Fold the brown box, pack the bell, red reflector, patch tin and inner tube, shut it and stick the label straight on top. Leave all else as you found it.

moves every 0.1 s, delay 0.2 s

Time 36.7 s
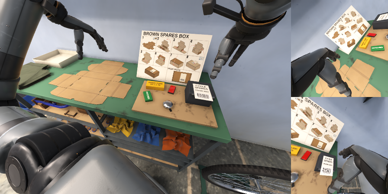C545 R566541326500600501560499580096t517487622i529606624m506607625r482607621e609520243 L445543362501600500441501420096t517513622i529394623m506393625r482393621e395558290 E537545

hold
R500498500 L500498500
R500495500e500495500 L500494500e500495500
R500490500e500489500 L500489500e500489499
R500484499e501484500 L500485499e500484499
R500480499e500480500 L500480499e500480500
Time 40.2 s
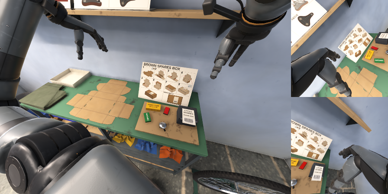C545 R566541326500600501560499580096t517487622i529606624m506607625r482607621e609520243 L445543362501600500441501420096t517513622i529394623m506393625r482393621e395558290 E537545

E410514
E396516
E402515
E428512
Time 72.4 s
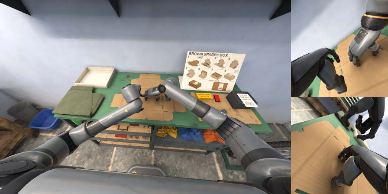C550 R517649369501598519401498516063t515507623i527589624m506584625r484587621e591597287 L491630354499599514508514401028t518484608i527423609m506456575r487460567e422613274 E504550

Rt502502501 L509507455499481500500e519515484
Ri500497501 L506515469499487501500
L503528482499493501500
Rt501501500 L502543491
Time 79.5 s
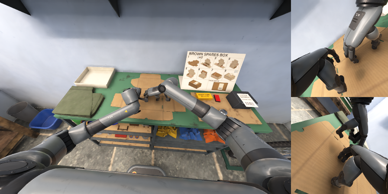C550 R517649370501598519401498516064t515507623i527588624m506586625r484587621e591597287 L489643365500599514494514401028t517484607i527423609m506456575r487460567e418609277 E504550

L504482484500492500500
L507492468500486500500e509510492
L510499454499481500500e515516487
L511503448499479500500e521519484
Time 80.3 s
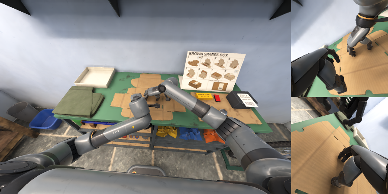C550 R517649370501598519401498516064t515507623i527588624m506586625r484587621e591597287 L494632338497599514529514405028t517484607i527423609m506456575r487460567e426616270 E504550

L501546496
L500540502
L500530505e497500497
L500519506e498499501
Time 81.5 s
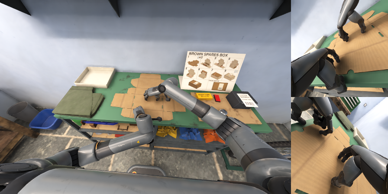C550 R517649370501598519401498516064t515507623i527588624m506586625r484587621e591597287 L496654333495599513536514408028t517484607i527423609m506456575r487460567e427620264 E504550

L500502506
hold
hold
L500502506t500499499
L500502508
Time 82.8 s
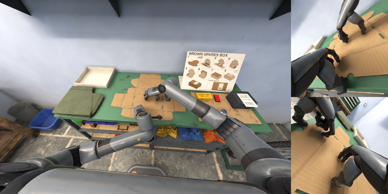C550 R517649370501598520401497516064t515507623i527589624m506586625r484587621e591597287 L496654335495599513535514407030t516486608i527423609m506456575r487460567e428619265 E504550

L500493512
L500492513t504494497
L500490513t505494496
R503523497 L500488514t505493496
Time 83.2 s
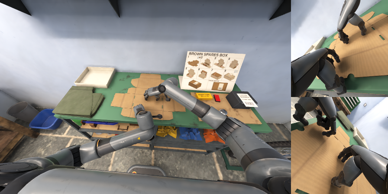C550 R517649370501598520401497517064t515507623i527589624m506586625r484587621e591597287 L496652336495599512535513407030t515487609i527423609m506456575r487460567e428619266 E504550

L500487516
L501486519t506493495
L501487521t504496497e505496514
L501488518t499503501e505495514
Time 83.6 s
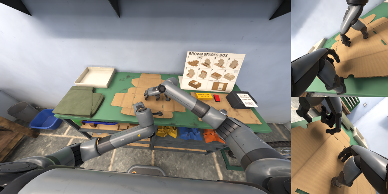C550 R517649371501598520401497517064t515507623i527588624m506586625r484587621e591597287 L496646339495599513535514408025t518482607i527423609m506456575r487460567e430619269 E504550

L501488519t497505502e505495513
L502491522
R504522497 L501493526500502500500
L499497524500506500500
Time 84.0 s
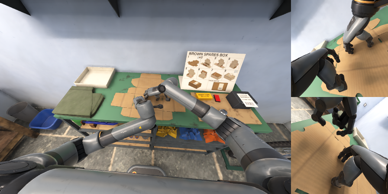C550 R517649370501598520401497516064t515506623i527588624m506586625r484587621e591597287 L496641345495599513536514408026t519482607i527423609m506456575r487460567e431617273 E504550

L495500521500511500500
R504522496 L491505522499516500500
L488509525500520500500
L488511526500520500500
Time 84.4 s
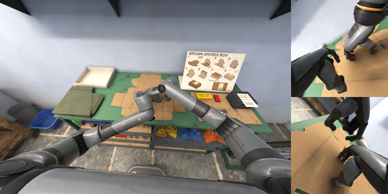C550 R517649370501598519401497516064t515506623i527588624m506586625r484587621e590597287 L496639354496599513528514405028t518484607i527423609m506456575r487460567e430614277 E504550

L489511523500517500500
L491508518500512499500
L495506512500507499500
L498504507e494496502
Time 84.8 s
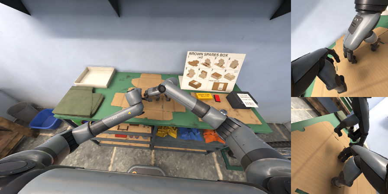C550 R517649370501598519401497516064t515506623i527588624m506586625r484587621e591597287 L491642363499599514500514401028t518484607i527423609m506456575r487460567e420609278 E504550

hold
hold
hold
hold
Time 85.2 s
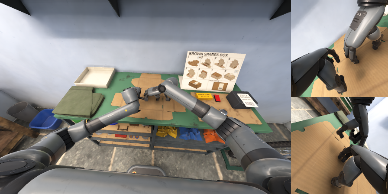C550 R517649370501598520401497516064t515506623i527588624m506586625r484587621e591597287 L489643366500599514494514401028t518484607i527423609m506456575r487460567e417607278 E504550

hold
L500503502
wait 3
L501487502
L501472500
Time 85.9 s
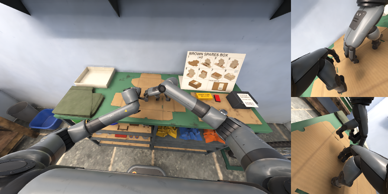C550 R517649370501598520401497516064t515506623i527588624m506586625r484587621e591597287 L489643366501599514494514401028t518484607i527423609m506456575r487460567e417608278 E504550

L501473493500497500500
L503483484499493500500
L506492468499487500500
L508499454499482501500e513516486
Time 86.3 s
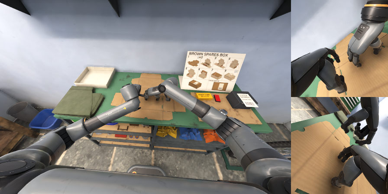C550 R517649370501598519401497516064t515506623i527588624m506586625r484587621e591597287 L490634364501599515496515401028t518484607i527423609m506456575r487460567e417607279 E504550

L509503448499480501500e517518485
L509506450499480500500e519518483
L506515464499486500500e514514484
L504526480499493501500e505509486
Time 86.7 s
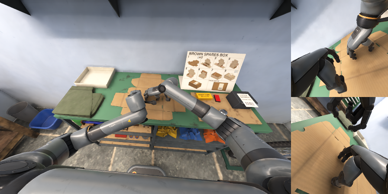C550 R517649370501598520401497516064t515506623i527588624m506586625r484587621e591597287 L493632345497599514520514403028t518484607i527423609m506456575r487460567e422613274 E504550

L502538491499497501500e499505487
L500544497e496503487
L500539502e496502491
L500529506
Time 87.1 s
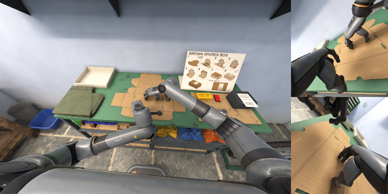C550 R517649370501598520401497516064t515507623i527588624m506586625r484587621e591597287 L495642333495599513533514407028t518484607i527423609m506456575r487460567e425617267 E504550

L501518506
L501510504
L500505503
hold
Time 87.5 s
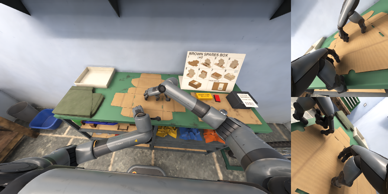C550 R517649370501598519401497516064t515507623i527588624m506586625r484587621e591597287 L495654333495599513533514407028t518484607i527423609m506456575r487460567e424618265 E504550

Lt500501501
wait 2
L500503506
L500502509t500501501
L500502510
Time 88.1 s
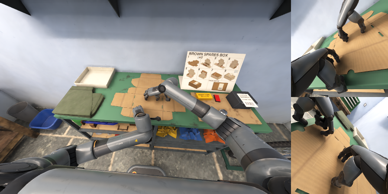C550 R517649370501598520401497516064t515507623i527588624m506586625r484587621e591597287 L495654334495599513533514407028t517484607i527423609m506456575r487460567e425618265 E504550

L500502508
L500503506
hold
L500503505
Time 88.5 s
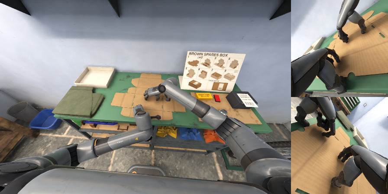C550 R517649370501598520401497517064t515507623i527588624m506586625r484587621e591597287 L495654336495599512533513406029t517485608i527423609m506456575r487460567e425618266 E504550

hold
Lt502499500
L500501506
L500498507
L500496507t502498499
L500495507
L500497507t502497498
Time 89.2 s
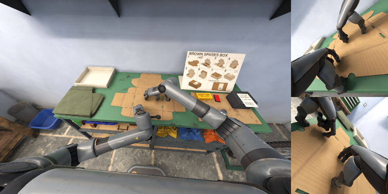C550 R517649370501598520401497517064t515507623i527588624m506586625r484587621e591597287 L495654336495599512533513406030t517486609i527423609m506456575r487460567e425618266 E504550

hold
Lt502496498
hold
L500500507501499500500t503496498
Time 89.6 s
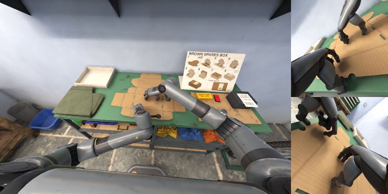C550 R517649370501598520401497517064t515507623i527588624m506586625r484587621e591597287 L495652336495599513532514406030t517486609i527423609m506456575r487460567e425618267 E504550

L500496507507499502500
L501492507513499505500t503496497
L501491507516499506500t503495497
L501490508517499505500e498497507
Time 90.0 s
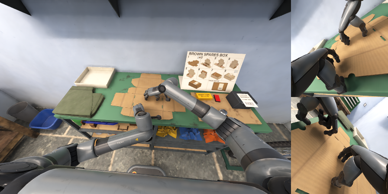C550 R517649370501598520401497517064t515507623i527588624m506586625r484587621e591597287 L495650336491597522532524408029t517485608i527423609m506456575r487460567e425618267 E504550

L501489509516499505500
R503523497 L501488511513500504500t503497498
L501488514508500502500
L501490516503499501500
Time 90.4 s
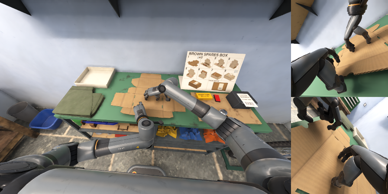C550 R517649370501598520401497517064t515507623i527589624m506586625r484587621e591597287 L495645337485590541530544415027t517483607i527423609m506456575r487460567e424617268 E504550

L500495514
L500500511t503499500
Lt503501500
hold
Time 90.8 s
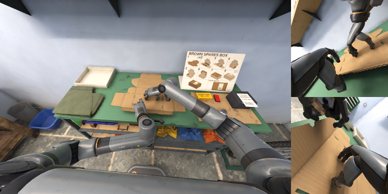C550 R517649370501598520401497517064t515507623i527589624m506586625r484587621e590597287 L496641339484588545529548417025t517481606i527423609m506456575r487460567e425616270 E504550

L500503509t503501500
L500499516495499499500t503501501
L501495525489499497500t503502501
L501496532484499495500
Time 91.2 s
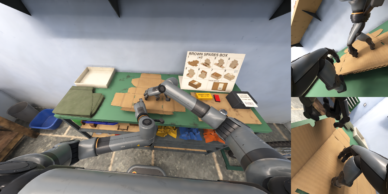C550 R517649371501598520401497517064t515507623i527588624m506586625r484587621e591597287 L496640340484588544529547417027t517483607i527423609m506456575r487460567e425616270 E504550

L500500535480500494500e511495516
L500501532483504495500t503500500e505493516
L498501528488508496500e497492512
L493506528493514498500t501499500e485490507
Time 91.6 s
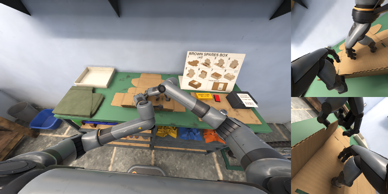C550 R517649370501598520401497517064t515506623i527588624m506586625r484587621e590597287 L496638350492597521531522408029t519485608i527423609m506456575r487460567e429615275 E504550

L489509530498519499500t499499500e476487504
L487510529500521500500t498499500
L487511528500519500500
L489510523500514500500t497498499
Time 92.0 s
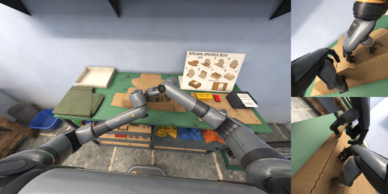C550 R517649370501598520401497516064t515507623i527588624m506586625r484587621e590597287 L493641360498599514509514401029t520485608i527423609m506456575r487460567e424611279 E504550

L493508517500509500500
L496505511t497498499
hold
Lt498499500
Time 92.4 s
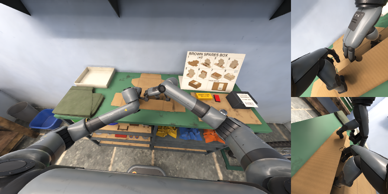C550 R517649370501598520401497516064t515506623i527588624m506586625r484587621e590597287 L490643367501599514491514401028t518484607i527423609m506456575r487460567e417606280 E504550

L499503505
L498501504499501500500
L491491500497505500500t499500500
L483480495494509501500
R504523496 L473473486491517502500
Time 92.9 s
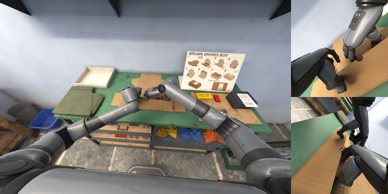C550 R517649370501598520401497516064t515506623i527588624m506586625r484587621e590597287 L489642366501599513489513401027t517484607i527423609m506456575r487460567e414605279 E504550

R504522496 L466471479490525503500
L464482474493530502500
L465494471497534501500t501500500
L466500470498535501500
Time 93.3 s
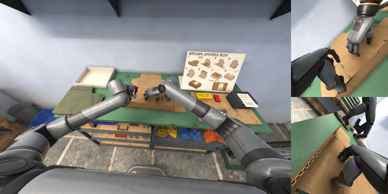C550 R517649370501598519401497516064t515506623i527588624m506586625r484587621e591597287 L479632359500600503467502406028t516484607i527423609m506456575r487460567e402596277 E504550

L465502470499536500500
L468506471499535500500
L470511471498535500500
L477521473498535499500
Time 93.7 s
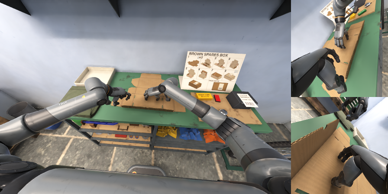C550 R517649370501598519401497516064t515506623i527588624m506586625r484587621e591597287 L464630346499600501425500434028t517484608i527423609m506456575r487460567e385577264 E504550

L484530476499532499500
L490531486499524500500
L495528497499515500500
L500526509499507500500
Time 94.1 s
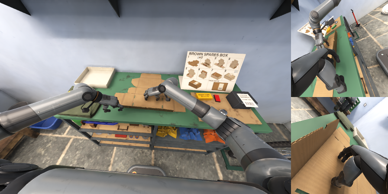C550 R517649370501598520401497516064t515507623i527588624m506586625r484587621e591597287 L453640332500600501402500482028t517484608i527423609m506456575r487460567e382570259 E504550

L502524518
L504518524
L505511528
L507505531
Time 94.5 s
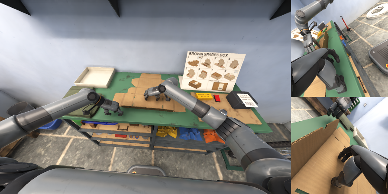C550 R517649370501598520401497516064t515507623i527588624m506586625r484587621e591597287 L452649335500600501400500492028t517484608i527423609m506456575r487460567e385577263 E504550

L510503532
L514502532
L517501531r500500501
L520501528500501501500
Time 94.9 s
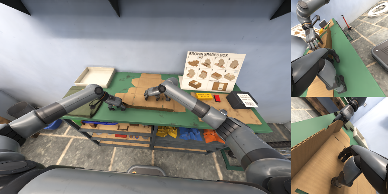C550 R517649370501598520401497516064t515506623i527588624m506586625r484587621e591597287 L455652346500600500400501492028t517484608i527423609m506456575r487460566e392584272 E504550

L523501524
L527500518
L528499511i500498500
L530500501
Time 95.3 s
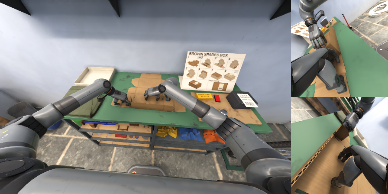C550 R517649370501598520401497516064t515506623i527588624m506586625r484587621e591597287 L463652358500600500400500493027t517484608i527425609m506456575r487460567e400588282 E504550

L529501494e504501504
L526502488
L520501486
L513502487
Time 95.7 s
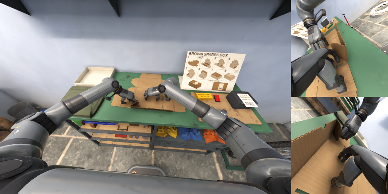C550 R517649370501598519401497516064t515507623i527588624m506586625r484587621e591597287 L475651358500600500400500493028t517484608i527423609m506456575r487460567e405589286 E504550

L506502492
L503502497i500499499
Li500498500
hold
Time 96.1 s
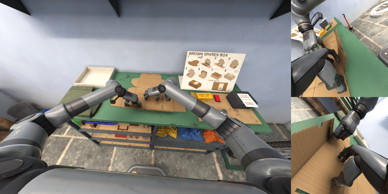C550 R517649370501598519401497516064t515507623i527588624m506586625r484587621e591597287 L481651352500600501400500492027t517484608i527424609m506456575r487460567e404590284 E504550

L500503501
L499502503
L495499511
L488493520i500498501
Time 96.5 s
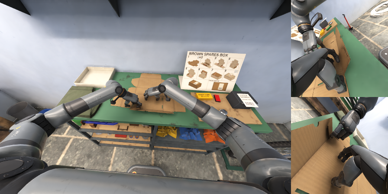C550 R517649370501598519401497516064t515507623i527588624m506586625r484587621e591597287 L482651352500600501400500492028t517484608i527424608m506456575r487460567e404590284 E504550

L480484525i500499501
L474477526
L470479527i500501500
L469485529500499500500
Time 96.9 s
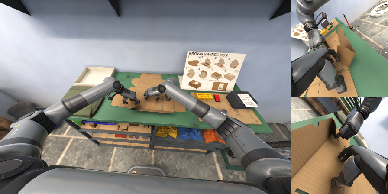C550 R517649370501598519401497516064t515507623i527588624m506586625r484587621e591597287 L475645359500600501400500492029t517484608i527421609m506456575r487460567e403586287 E504550

L478493528501499500500i500502499
L491500526503498499500i500501500
L502508534506495497500
L507513546509492495500
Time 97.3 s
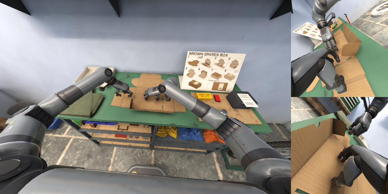C550 R517649370501598520401497516064t515506623i527588624m506586625r484587621e591597287 L464639369500600502400501492028t517484608i527422609m506456575r487460567e404583290 E504550

L509516551511491495500
L510516549511492495500
L508514537509494497500
L506513523506496498500
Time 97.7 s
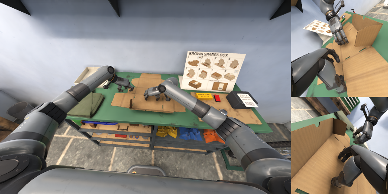C550 R517649370501598520401497516064t515506623i527588624m506586625r484587621e591597287 L466643386506599514402508482028t517484608i527423609m506456575r487460567e413586296 E504550

L505518512
L505523507502499500500
L504520504
L503514503
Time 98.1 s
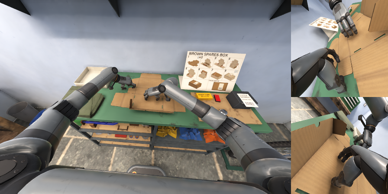C550 R517649370501598520401497516064t515507623i527588624m506586625r484587621e591597287 L469649397508597523404514477028t517484608i527423609m506456575r487460567e422588300 E504550

L501508503
hold
Lt500501501
hold
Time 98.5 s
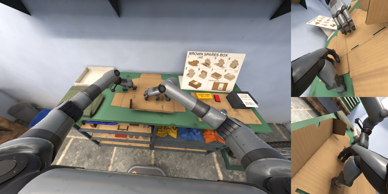C550 R517649370501598520401497517064t515507623i527589624m506586625r484587621e591597287 L470654398508597524404513477028t517484607i527423609m506456575r487460567e425590301 E504550

L501506502
L504504502
L507502501499500499500e499498501
L508502501
L506503502t501501500
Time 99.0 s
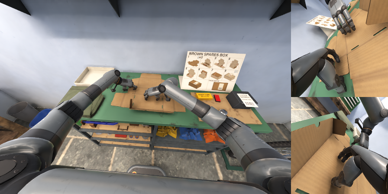C550 R517649370501598520401497516064t515507623i527588624m506586625r484587621e591597287 L471654397508597524404513477028t517485608i527423609m506456575r487460567e425590300 E504550

Lt501500500
hold
Lt502498500
Lt502498499
L504503502t502497499
L504500502500500496500
L504497501501500493500t502497499
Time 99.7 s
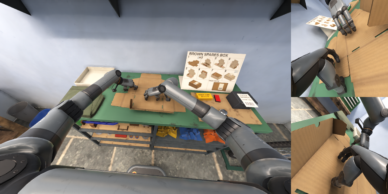C550 R517649370501598520401497517064t515506623i527588624m506586625r484587621e591597287 L472654397508597524404513477030t517486608i527423609m506456575r487460567e425589301 E504550

L503494501502500491500
L504492501502500488500t502496498
L505490501502500486500t502496498
L506489501502501486500
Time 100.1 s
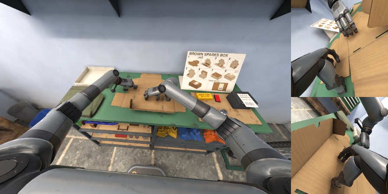C550 R517649370501598519401497516064t515506623i527588624m506586625r484587621e591597286 L472652397515595526405522477030t517486609i527423609m506456575r487460567e423591299 E504550

L510487501501501491500
L516486500500500497500t502496498
R505522496 L521486501498500505500
L525489500497500511500t502498499
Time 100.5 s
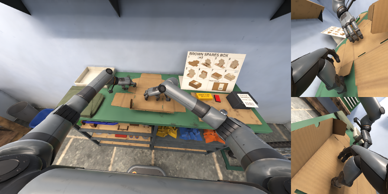C550 R518649370501598519401497516065t515505623i527587624m506586625r484587621e591597287 L473646397531590529410538479028t517484608i527423609m506456575r487460567e422593297 E504550

L529494500496500515500
L529501500496500515500t502501500
L528505502497500510500e513491512
L526507503499500505500t500502501
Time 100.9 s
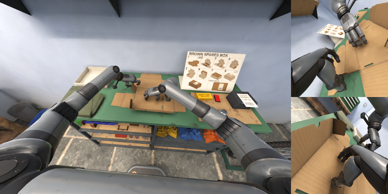C550 R517649370501598520401497517064t515506623i527588624m506586625r484587621e591597287 L481640396518595526405524478025t518481606i527423609m506456575r487460567e421589299 E504550

L528512502t499502501
R503522497 L530517500t499502501
L527520500
L521521501500499500500t499501500
